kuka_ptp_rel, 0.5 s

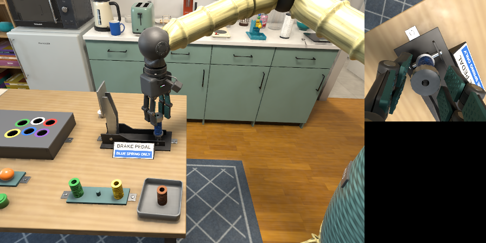R joints 107 28 71 103 103 76 -102, 701 0 966, 0 0 -100, 13 99 0, 46. Torso joints 618. Camera 278 444 1402, 47 -65 -60, -79 -61 3

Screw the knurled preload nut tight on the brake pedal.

PTP_REL {A1 -0.63, A2 0.19, A3 0.85, A4 0.06, A5 -0.56, A6 0.63, A7 -18.78}
GRIP(1.8)
